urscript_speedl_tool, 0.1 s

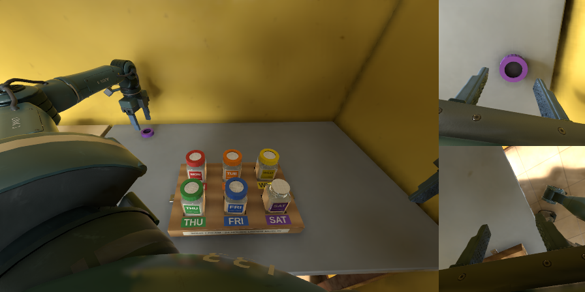R 368 274 129, 0 100 -1, -22 0 -97, 70. L -323 376 585, 0 100 0, 22 0 98, 70. Base. Head 40 41. Camera 442, 0 66 75, 100 0 0

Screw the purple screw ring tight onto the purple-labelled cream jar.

speedl(in_tool([0.000, 0.000, 0.000, 0.00, 0.00, 0.00]), a=5) # right
rq_move(93) # right
speedl(in_tool([-0.001, 0.010, 0.086, 0.00, 0.00, 0.00]), a=5) # left
rq_move(92) # left
set_base([0.000, 0.000, 0.00])
set_head([0.00, 0.00])
